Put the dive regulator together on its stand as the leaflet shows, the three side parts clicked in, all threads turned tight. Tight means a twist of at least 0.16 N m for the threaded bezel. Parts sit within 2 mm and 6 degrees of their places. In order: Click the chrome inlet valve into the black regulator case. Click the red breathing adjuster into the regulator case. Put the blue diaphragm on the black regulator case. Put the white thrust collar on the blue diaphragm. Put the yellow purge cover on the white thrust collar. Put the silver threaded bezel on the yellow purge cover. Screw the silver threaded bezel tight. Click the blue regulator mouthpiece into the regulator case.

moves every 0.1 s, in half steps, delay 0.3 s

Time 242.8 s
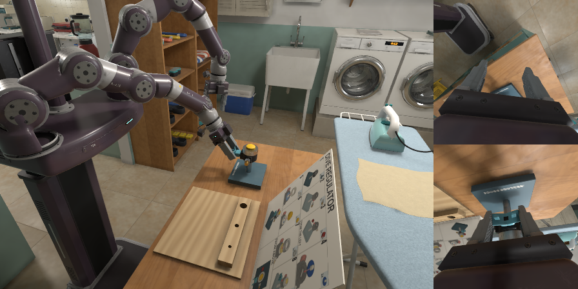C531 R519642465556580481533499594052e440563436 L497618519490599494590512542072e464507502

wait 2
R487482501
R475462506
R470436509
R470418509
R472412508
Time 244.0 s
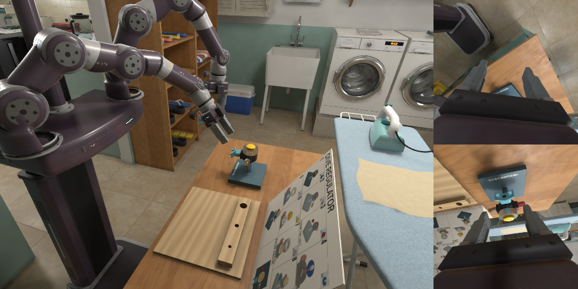C531 R511620467557580481533499595068e433542436 L497618519490599494590512542072e464507502

hold
hold
hold
hold
hold
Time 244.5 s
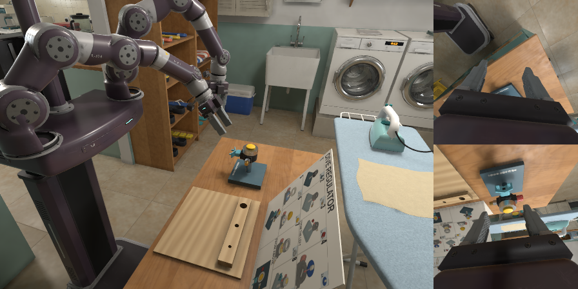C531 R509615468556581481533499594068e432539435 L497618519490599494590512542072e464507502

hold
hold
hold
hold
hold
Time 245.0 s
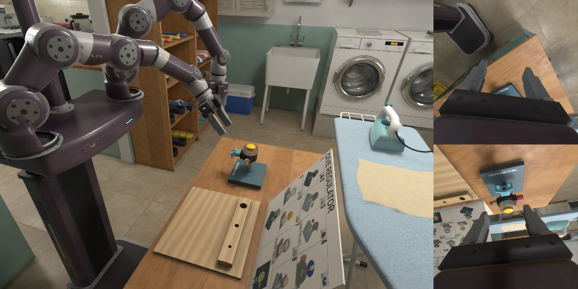C531 R509615468556581481533499594068e432540435 L497618519490599494590512542072e464507502

hold
hold
hold
hold
hold
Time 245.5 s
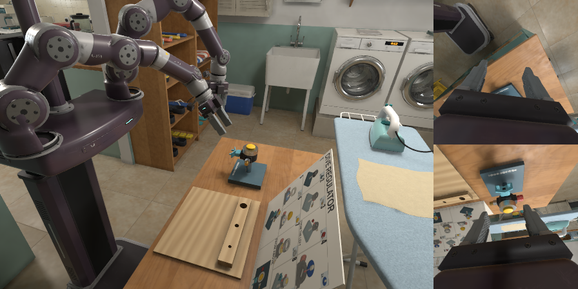C531 R509615468556581481533499594068e432540435 L497618519490599494590512542072e464507502

done
